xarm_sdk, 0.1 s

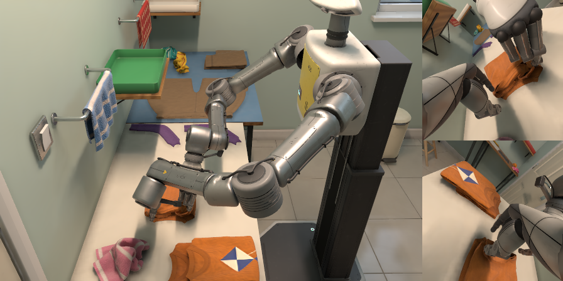R 529 215 77, 14 -4 -99, 14 99 -2, 22, tips 14 24 134, 17 77 135, 7 47 80, -11 43 71. L 655 254 75, 15 -7 -99, -7 99 -8, 22, tips 14 -24 134, 16 -77 136, 7 -47 80, -11 -43 71. Base. Camera 453 1150 984, 0 -82 -57, -100 0 -1
right.set_servo_cartesian([528.6, 214.6, 76.8, -178.8, 8.4, 172.2])
right.set_gripper_position(176)
right.move_thumb(14.3, 24.4, 134.3)
right.move_index(16.6, 76.9, 135.5)
right.move_middle(6.8, 47.3, 80.4)
right.move_ring(-10.8, 43.2, 71.0)
left.set_servo_cartesian([655.4, 254.5, 75.1, -175.5, 8.6, -175.3])
left.set_gripper_position(177)
left.move_thumb(14.2, -24.2, 134.3)
left.move_index(16.4, -77.1, 135.6)
left.move_middle(7.0, -46.8, 80.5)
left.move_ring(-10.6, -43.0, 71.5)
base.move(0.0, 0.0, 0.0)

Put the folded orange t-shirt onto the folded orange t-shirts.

right.set_servo_cartesian([524.3, 208.9, 83.3, -180.0, 8.1, 170.2])
right.set_gripper_position(184)
right.move_thumb(14.4, 23.4, 134.3)
right.move_index(16.4, 77.8, 135.5)
right.move_middle(6.7, 47.3, 80.3)
right.move_ring(-10.8, 43.2, 71.1)
left.set_servo_cartesian([654.2, 258.4, 83.0, -176.0, 8.1, -174.4])
left.set_gripper_position(182)
left.move_thumb(14.7, -24.0, 134.4)
left.move_index(16.3, -78.0, 135.6)
left.move_middle(6.9, -46.7, 80.5)
left.move_ring(-10.6, -43.0, 71.6)
